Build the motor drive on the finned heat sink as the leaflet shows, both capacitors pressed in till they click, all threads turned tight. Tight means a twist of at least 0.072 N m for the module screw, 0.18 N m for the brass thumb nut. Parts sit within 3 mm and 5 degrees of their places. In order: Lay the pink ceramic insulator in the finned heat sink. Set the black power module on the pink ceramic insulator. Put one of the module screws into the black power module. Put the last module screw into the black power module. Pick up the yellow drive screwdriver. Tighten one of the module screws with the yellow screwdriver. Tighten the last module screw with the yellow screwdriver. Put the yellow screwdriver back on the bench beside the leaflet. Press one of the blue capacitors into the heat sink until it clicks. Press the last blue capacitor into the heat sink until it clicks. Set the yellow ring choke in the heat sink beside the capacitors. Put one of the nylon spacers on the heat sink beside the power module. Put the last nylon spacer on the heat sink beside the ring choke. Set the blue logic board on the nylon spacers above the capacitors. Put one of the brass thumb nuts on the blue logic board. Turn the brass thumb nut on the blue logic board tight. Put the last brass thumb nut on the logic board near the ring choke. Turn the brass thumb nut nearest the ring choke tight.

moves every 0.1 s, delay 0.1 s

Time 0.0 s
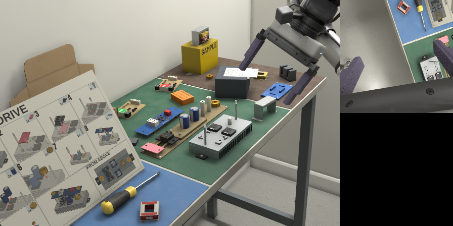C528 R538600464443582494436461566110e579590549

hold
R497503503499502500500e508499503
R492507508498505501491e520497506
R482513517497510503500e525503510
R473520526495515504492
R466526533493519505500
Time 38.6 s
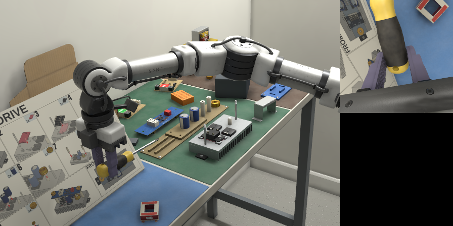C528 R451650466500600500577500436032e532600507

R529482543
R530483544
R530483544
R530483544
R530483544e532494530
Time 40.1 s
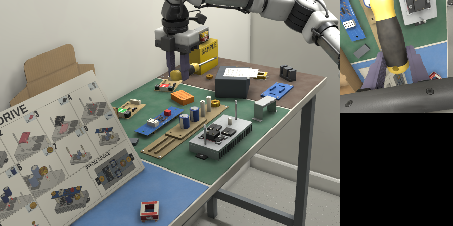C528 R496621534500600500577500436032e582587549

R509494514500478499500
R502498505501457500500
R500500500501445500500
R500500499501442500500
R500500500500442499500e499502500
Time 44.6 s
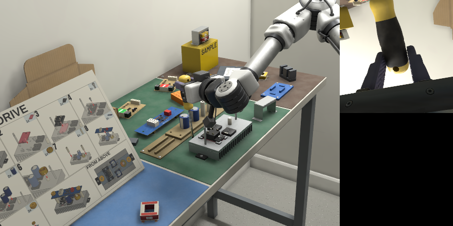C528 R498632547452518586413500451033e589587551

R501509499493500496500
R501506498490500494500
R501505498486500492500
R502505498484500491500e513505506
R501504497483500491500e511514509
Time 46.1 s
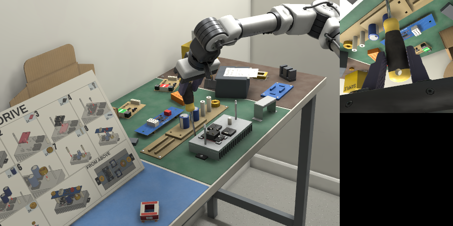C528 R500637543473584547413500450032e596596556

R503502496484500490500
R503502496484500490500
R503503495484500490500
R503504496484500490500e491504499
R503504496485501491500e491500498
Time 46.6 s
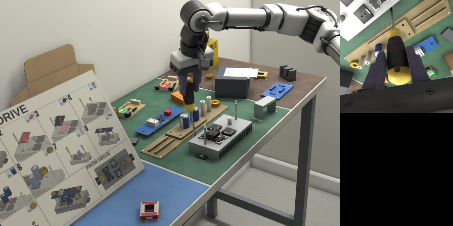C528 R502637540490598517413500450032e592599556

R502504497487501492500e494498498
R501505498491500494500e497496498
R501505499495500496500e499494498
R501505499498500498500e500497499
Re501500500
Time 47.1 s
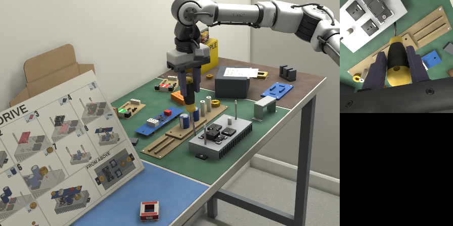C528 R502637539500600500413500450032e589597555

hold
R500504501
R500504501500500500490
hold
hold
hold
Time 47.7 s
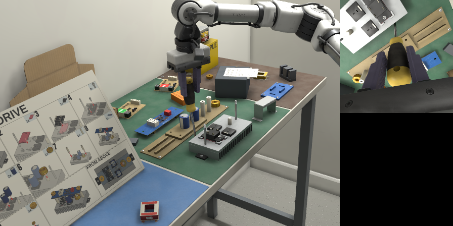C528 R502638539500600499413500450032e589597555

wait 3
R501503498500500499509
R502503496
R505502492
R507502490
R506503490
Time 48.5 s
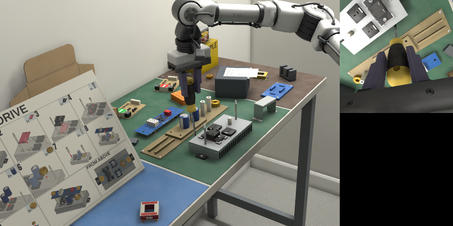C528 R503637537500600499413500450032e590597555

R505503493
R503503496
hold
hold
hold
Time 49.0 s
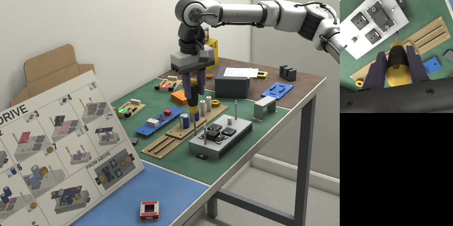C528 R505637534500600499413500450032e591596555

R500503501500501500490
hold
hold
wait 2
R500503500501500500500
hold
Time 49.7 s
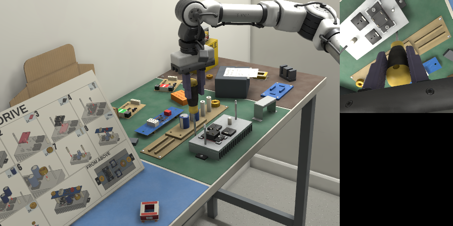C528 R505637534500600499413500451031e591597555

R500503501
hold
hold
R502503498498500498509
R504502495495500496500
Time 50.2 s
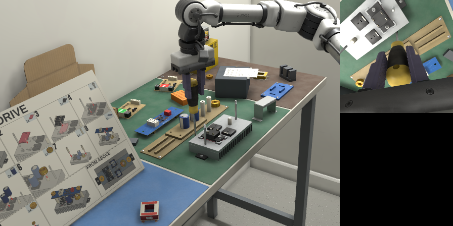C528 R505637534500600499413500450031e591596555

R507502491489500493500
R508502488484500490500e493503499
R508502487482500489500e493500498
R508502487483500489500e492504499
R508503488483501490500e493505500
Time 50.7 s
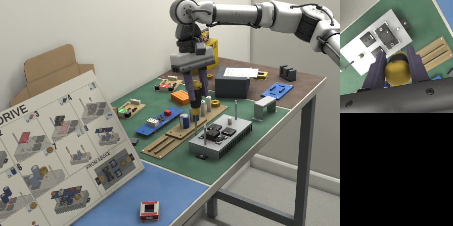C528 R508637529513596477413500450032e589597555

R506504490485501491500e494502499
R504509495490501494500e496503500
R500515500497500497500e498504500
R497517507505500501500
R494515513512500505500
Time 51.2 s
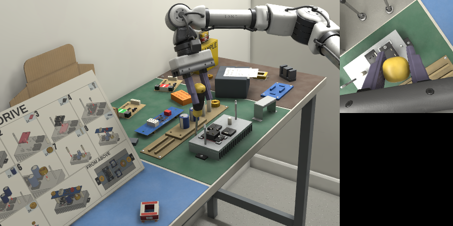C528 R510638525522589460413500450032e586599554

R492512516516500508500
R491510517518500510500
R491508518519500510500e510494501
R491507518518500510500
R493506515516500508500
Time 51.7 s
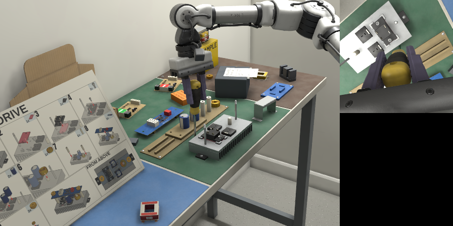C528 R506641532508599486413500450032e589595554

R495505511512501506500
R497504507508501503500
R499504504
R500504502502500500500
hold
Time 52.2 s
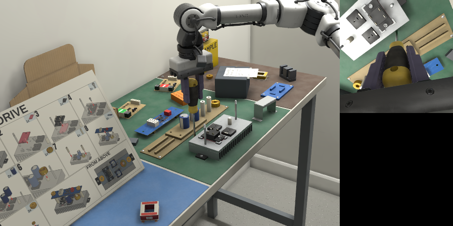C528 R504641536500600499413500450032e592592554

R500504502501500500490
hold
hold
hold
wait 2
R500497501
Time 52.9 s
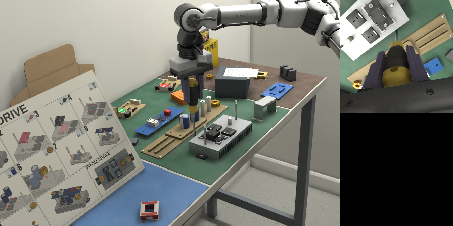C528 R504641536500600499413500450031e592592554

R500489501
R500477501
R501469500
R506471497
R510479495
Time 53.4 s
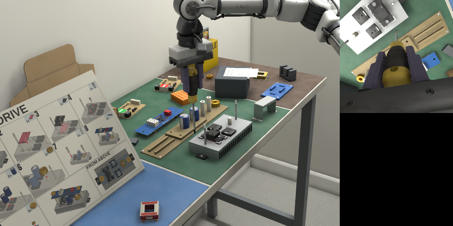C528 R504632536500600500413500450031e592588552

R512489494
R511496495
R507500497
hold
hold
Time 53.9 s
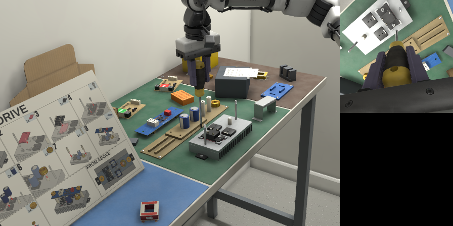C528 R509628534500600500413500450031e596585552

hold
R501498500
R501495499
R503494497
R505495495
R506500495
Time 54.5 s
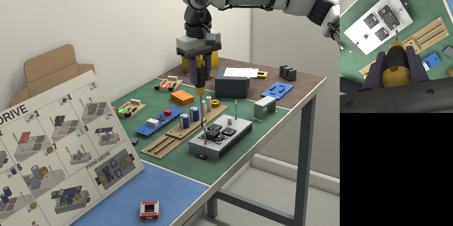C528 R510626533500600500413500450031e596585552

R506504495
R503507497
R501506499500497500500
R500503500500482500500
R501501500500465500500
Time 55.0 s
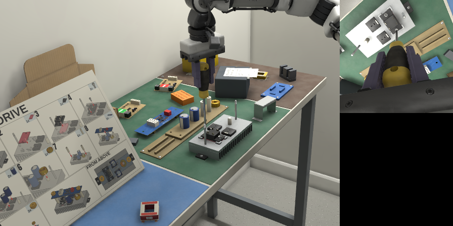C528 R512628531500600500415500447031e598585552

R501500501500456500500
R501500501500454500500e497513505
R501500501500454500500
R500499501500457500500
R500500501500472500500
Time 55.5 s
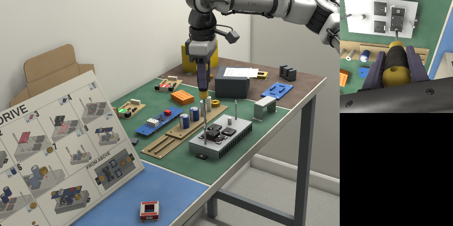C528 R512628532500600500476500403031e596592555

R500500501
hold
hold
R501500500
R501501500
R501502500
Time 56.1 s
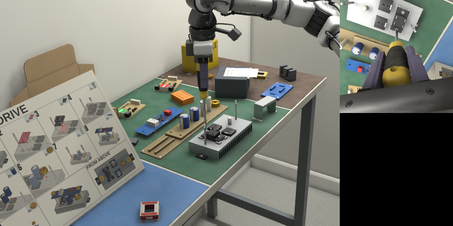C528 R512628532500600500493500400031e596595556

R500504500
R500505500
R500505500
hold
hold
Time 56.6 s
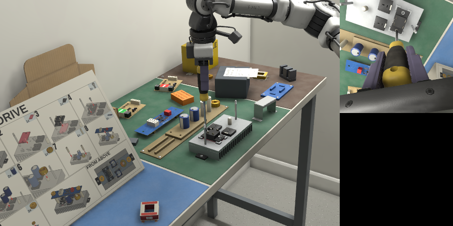C528 R512630532500600500493500400031e596596556

hold
R500502500
R500503500500503499500
R500503499500523499500
R499503499500544499500
R499503499500556499500
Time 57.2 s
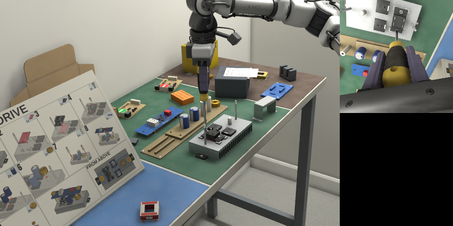C528 R512630532500600500473500404031e596595556

R500503500499559500500
R500503499500560500500
R499503499500560500500e502491496
R498503500500560499500
R499503501499560500500e498502500
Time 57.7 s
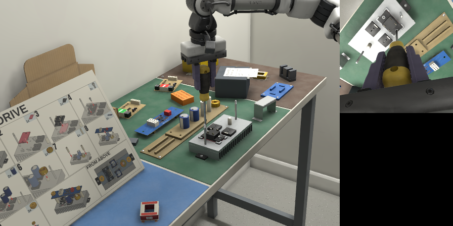C528 R512630531500600501403500474031e598587553

R499503500500560500500
R499503501500559500500e499502501
R499503501500559500500e500501501
R499502501500559500500e499504502
R500502501500559500500e499500500
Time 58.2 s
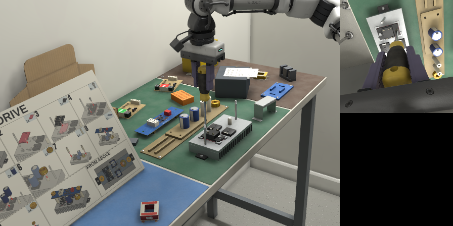C528 R511630532500600500429500570031e598586553

R500502502500559500500e498501500
R499502502500560499500e499500500
R499502502500560499500e498501500
R501502502500559500500e500500500
R502502502500559500500e502497499
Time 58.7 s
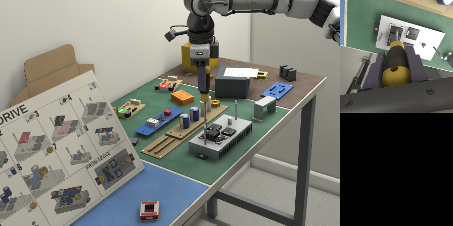C528 R511630532500600500525500597031e597587553

R502502502500559500500e501499500
R501502500501559499500e500498499
R501502501500559499500e499501500
R501502501500559499500e500499499
R501502501500560499500e500502501
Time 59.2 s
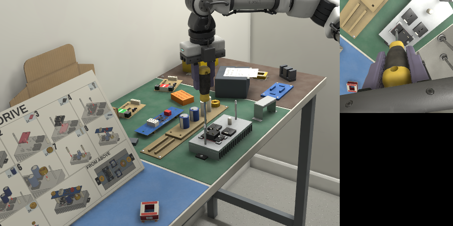C528 R512630533500600500596501527031e598586553

R501502501500560499500e501499500
R501502501500559499500e501502501
R503502500500555500500
R502502499501536500500e502495498
R500502499501515499500
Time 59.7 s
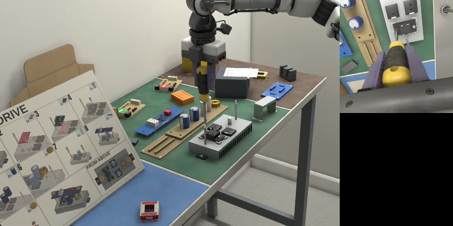C528 R512630533499600499575500434031e599586553

hold
hold
R501500500
R501498500
R500497500
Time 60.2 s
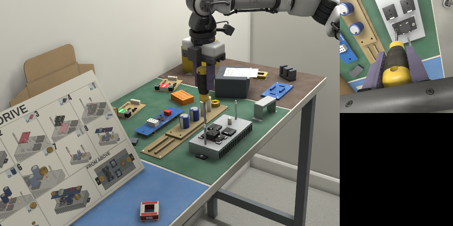C528 R512630533500600500571500430031e599585552

R500495501500497499500
R499496501500478499500
R500498501500458500500
R499500500500447500500
R499500500500445500500
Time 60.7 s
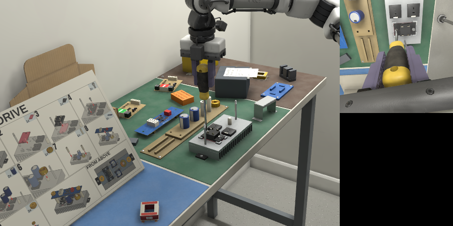C528 R512629533500600500593500462031e598587553

R498500500500445500500
R499500500500445500500
R499500500500445500500e497507502
R499500499500445500500
R499500499500445500500e499498499
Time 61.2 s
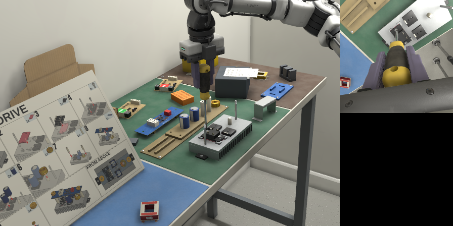C528 R511629533500600500588500547031e595594555

R499500499500445500500e500497499
R500499499500445500500
R500499498500444500500e500500500
R500500499500444500500e500500500
R500500499500445500500e499501500
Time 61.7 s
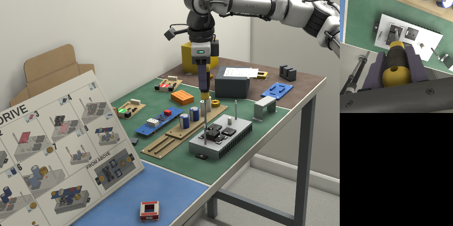C528 R511629532500600500510500600031e595595555

R501500498500445500500e500500500
R501500499500445500500
R501499499500445500500e501496499
R500500499500444499500e500497499
R500500499500444499500e499500500
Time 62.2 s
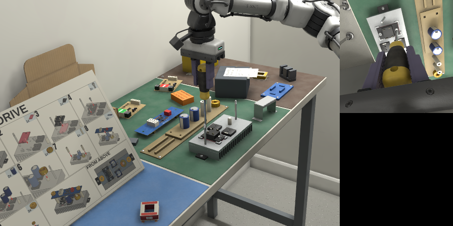C528 R511629532500600500423500564031e595595555

R501500499500445500500e501500500
R502500500500445500500
R502499501500445500500e503496499
R502500501500444500500
R501500501500448500500e502498500
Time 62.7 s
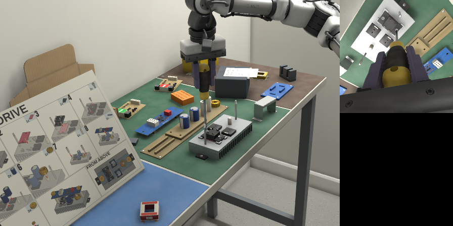C528 R512629532500600500404500471031e595595555

R501502500500466500500e502496499
R500503500e503490497
R500504500e502494498
R500504500500504500500
R500503500500522500500
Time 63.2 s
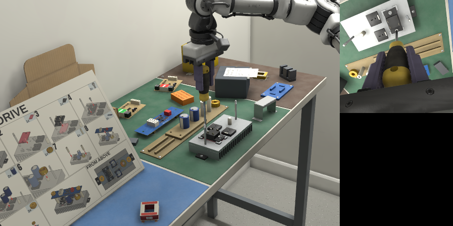C528 R512630532500600500429500429031e597593555

R498502500500542499500e500493497
R497502500500554499500
R499502500500557500500
R499502501500557500500
R499502501500557500500e501497499
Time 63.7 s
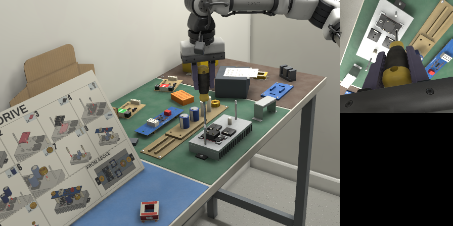C528 R512630532500600500400500499031e597588553

R499502500501557500500e499500500
R499502500501556500500e498505502
R499502502500556500500
R499502502500556500500e499500500
R500502502500557500500e500501501
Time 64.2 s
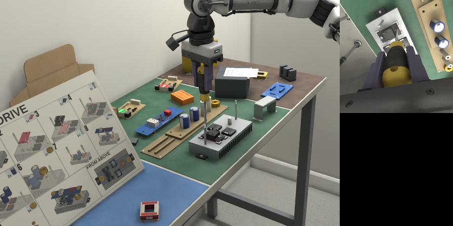C528 R511630532500600499445501583031e598586552

R500502501501557500500e499504502
R500502501501557500500e500502501
R500502501501556500500e501498499
R501502502500556500500e501500500
R501502502500556500500e501500500
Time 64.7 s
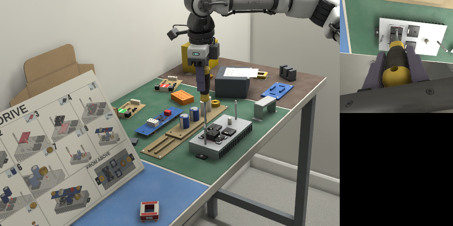C528 R511630532500600500540500592031e598586553

R502502502500557500500e500503501
R501502502500557499500
R501502501500557499500e500501501
R501502500501556499500e500500500
R501502499501556499500e501500500
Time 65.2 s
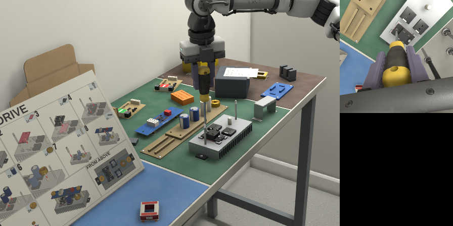C528 R511630533500600499597500526031e598586553

R502502500500556500500e500504502
R502502500500556500500e501502501
R502502500500553500500
R500502500500535499500
hold
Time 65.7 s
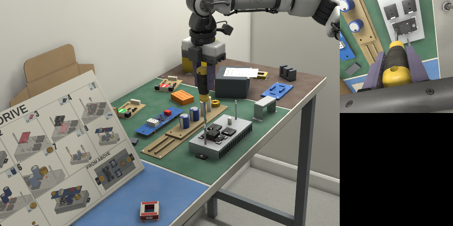C528 R512630533499600500571500429031e599585552

hold
R501502500500500500500
hold
hold
R500500500
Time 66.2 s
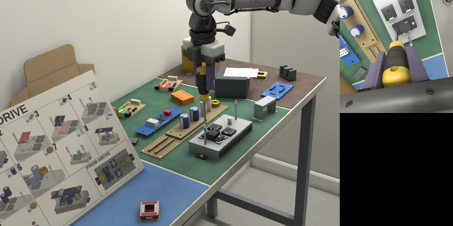C528 R512630533500600500567500425031e600584552

R500498500
R500496500
R501495501500496500500
R500497501500478500500
R499499501500458500500
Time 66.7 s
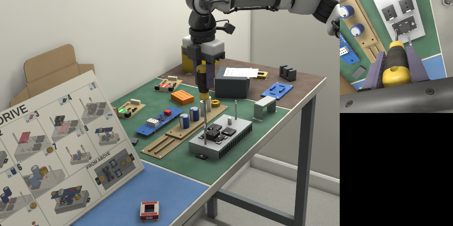C528 R512629533500600500570500429031e599583551

R498500500500447500500e492520508
R498500500500445500500
R499500499501445500500
R499499499501445500500
R499499500500445500500e496508502
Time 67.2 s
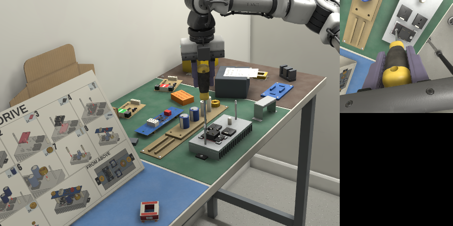C528 R512629533500600500599500514031e596592555

R499500500500445500500e498503501
R499500499500445500500
R499500499500444500500e499500500
R500500499500444500500e499499499
R500500499500445500500e501497499
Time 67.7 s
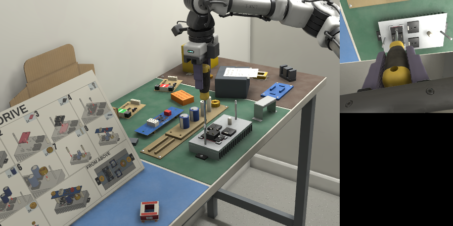C528 R511629533500600500543500590031e595595555

R500500498500445500500e500498499
R500500499500445500500
R500500499500445500500e500499500
R501500499500445500500
R501499499500444500500e501496499
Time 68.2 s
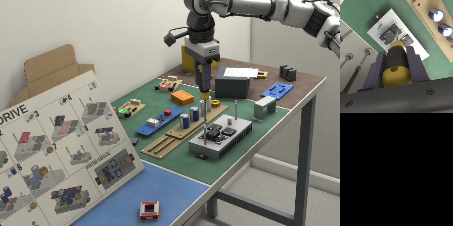C528 R511629532500600500450500586031e595595555

R500500499500444499500e500497499
R500499500500445499500
R501500499500445500500e501500500
R501500499500445500500e502500500
R502499500500445500500e503496499
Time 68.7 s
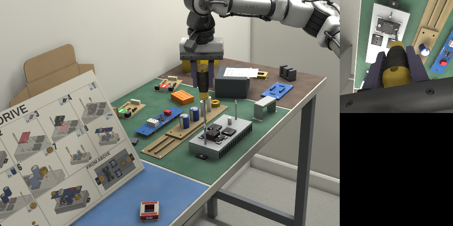C528 R511629532500600500400500506031e595595555

R502500500500444500500e502499500
R502500501500448500500
R501502501500466500500
R500503501
R500505500
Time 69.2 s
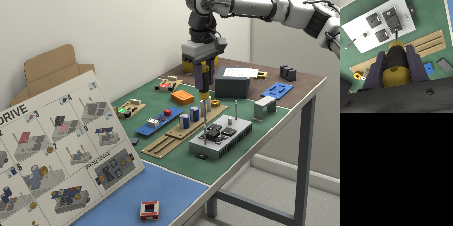C528 R512630532500600500426500433031e595596556

R500504499500504500500
R500503500500522500500
R499502500500542500500
R499502500500553500500
R499502500500556500500e503487496
